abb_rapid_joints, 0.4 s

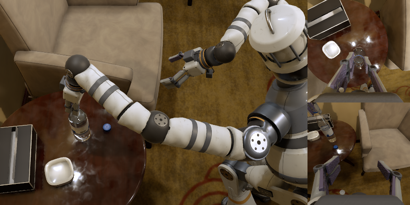R joints 145 2 89 106 61 72 -100, 456 159 775, 62 41 -67, 55 -83 1, 100. L joints 154 48 70 44 -83 -93 23, 565 493 788, 18 10 -98, 48 -88 0, 25. Torso joints 222. Camera -56 773 1831, 37 -39 -85, -70 -72 3
T_ROB_R: MoveAbsJ [145.4,1.9,89.3,106.2,61.4,71.8,-100.1], vmax, fine, tool0;
T_ROB_R: g_MoveTo 100.0;
T_ROB_L: MoveAbsJ [154.1,47.6,69.9,43.8,-82.7,-93.4,22.6], vmax, fine, tool0;
T_ROB_L: g_MoveTo 24.9;
Set_torso [221.7];

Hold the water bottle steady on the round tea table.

T_ROB_R: MoveAbsJ [126.6,1.5,77.7,105.0,11.4,56.6,-87.5], vmax, fine, tool0;
T_ROB_L: MoveAbsJ [154.0,47.6,69.9,43.7,-82.6,-93.4,22.6], vmax, fine, tool0;
T_ROB_L: g_MoveTo 12.7;
